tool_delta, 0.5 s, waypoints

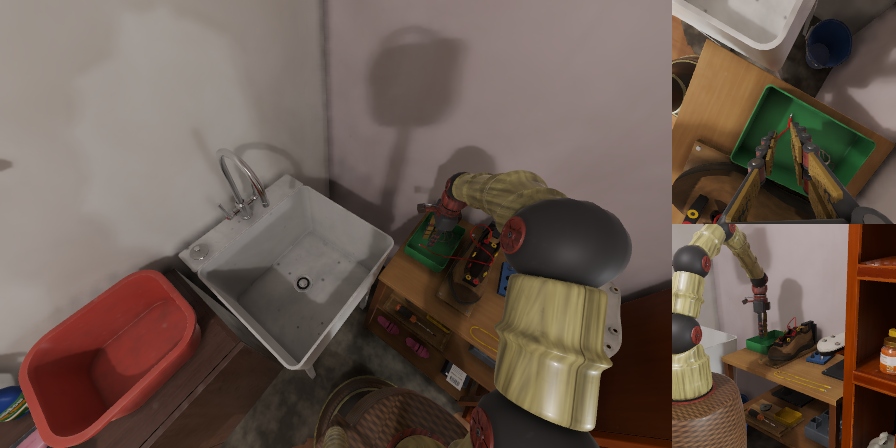R 351 761 478, 0 100 1, 14 -1 99, 22. Base. Head 39 54. Camera 841, 0 81 58, 100 0 0

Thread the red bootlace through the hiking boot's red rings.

R478487530500499562500 B500500500 E500500
